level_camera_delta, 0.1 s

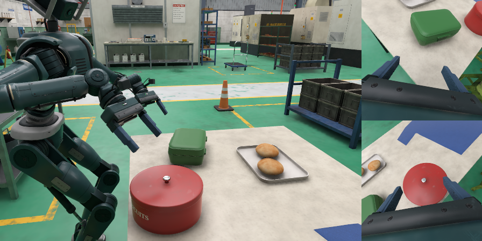R -93 282 627, 67 67 -33, -45 0 -89, 100. L -113 382 1126, 56 67 -50, -66 0 -75, 104. Camera 488, 0 34 94, 100 0 0

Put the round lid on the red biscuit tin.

R495493502500500501500 L500500500
